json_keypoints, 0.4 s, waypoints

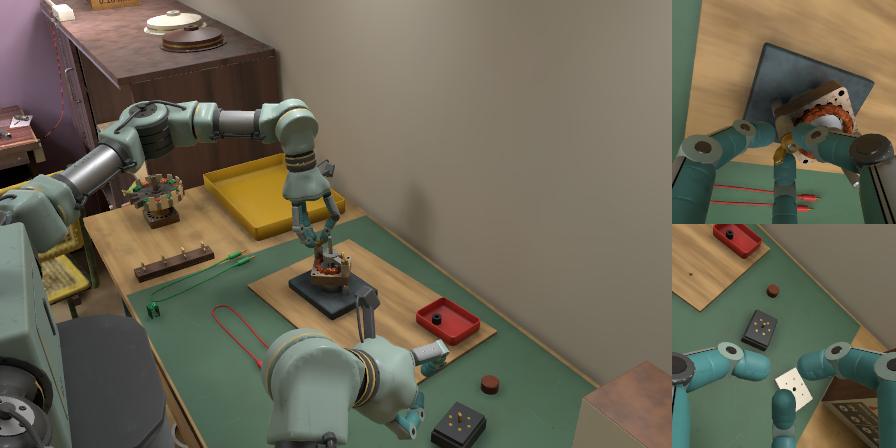R 518 -269 228, 71 34 -61, 42 -91 0, 24, tips 0 -20 133, 17 9 133, -17 10 133. L 598 275 117, 5 -20 -98, 89 -43 13, 17, tips 0 16 146, 14 -8 147, -15 -8 147. Base. Camera 201 -777 804, 34 79 -51, 91 -41 -4
{"right": {"points": [431.9, -309.1, 301.9, 508.4, -248.9, 228.4, 526.9, -288.5, 228.3], "thumb": [0.0, -19.6, 132.8], "index": [17.4, 9.5, 132.9], "middle": [-17.5, 9.9, 132.9]}, "left": {"points": [592.4, 298.6, 234.0, 615.1, 266.7, 119.0, 581.8, 282.6, 114.1], "thumb": [0.0, 16.0, 146.4], "index": [14.3, -8.1, 146.8], "middle": [-15.4, -8.0, 147.1]}, "base": [0.0, 0.0, 0.000]}

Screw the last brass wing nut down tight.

{"right": {"points": [432.1, -309.2, 301.7, 508.7, -249.3, 228.2, 526.9, -288.2, 228.1], "thumb": [0.0, -20.0, 131.9], "index": [17.6, 9.5, 133.0], "middle": [-17.6, 9.9, 133.0]}, "left": {"points": [597.3, 296.9, 233.3, 610.4, 256.0, 119.8, 597.4, 288.9, 112.2], "thumb": [0.0, 15.4, 146.2], "index": [14.4, -8.3, 146.8], "middle": [-13.4, -8.0, 146.1]}, "base": [-0.4, -0.5, 0.000]}
